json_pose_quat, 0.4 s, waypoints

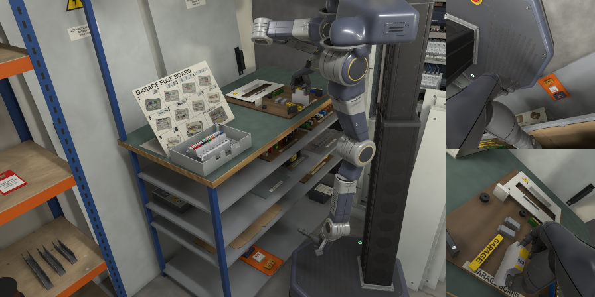R 218 -464 933, 0 0 -100, 88 -47 0, 38, tips 15 10 125, 15 83 125, 6 44 74, -10 41 65, -21 39 59. L 170 92 513, 72 -58 -38, 49 5 87, 96, tips 15 12 123, 21 -106 124, 4 -106 125, -13 -107 122, -28 -104 102. Base. Camera 162 1231 1616, 23 -84 -50, -97 -21 -10
{"right": {"position": [0.218, -0.464, 0.933], "rotation": [0.001, -0.857, -0.515, 0.000], "gripper": 0.038, "thumb": [0.015, 0.010, 0.125], "index": [0.015, 0.083, 0.125], "middle": [0.006, 0.044, 0.074], "ring": [-0.010, 0.041, 0.065], "little": [-0.021, 0.039, 0.059]}, "left": {"position": [0.170, 0.092, 0.513], "rotation": [0.538, 0.671, 0.488, 0.149], "gripper": 0.096, "thumb": [0.015, 0.012, 0.123], "index": [0.021, -0.106, 0.124], "middle": [0.004, -0.106, 0.125], "ring": [-0.013, -0.107, 0.122], "little": [-0.028, -0.104, 0.102]}, "base": [0.000, 0.000, 0.000]}

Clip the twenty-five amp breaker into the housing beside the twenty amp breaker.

{"right": {"position": [0.218, -0.465, 0.933], "gripper": 0.029, "thumb": [0.015, 0.016, 0.125], "index": [0.015, 0.075, 0.126], "little": [-0.021, 0.039, 0.060]}, "left": {"position": [0.171, 0.092, 0.513]}}
